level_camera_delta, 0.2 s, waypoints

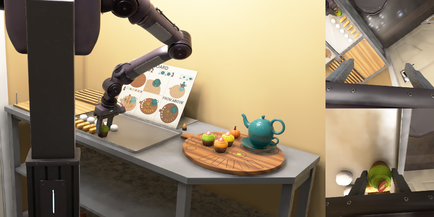R -230 629 1721, -19 97 15, -62 0 -79, 50. L -611 73 1822, 0 100 0, -99 0 -16, 110. Base. Camera 665, 2 29 96, 100 -5 0

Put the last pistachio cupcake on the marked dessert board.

R507477498500500500498 L500500500500500500500 B500500500
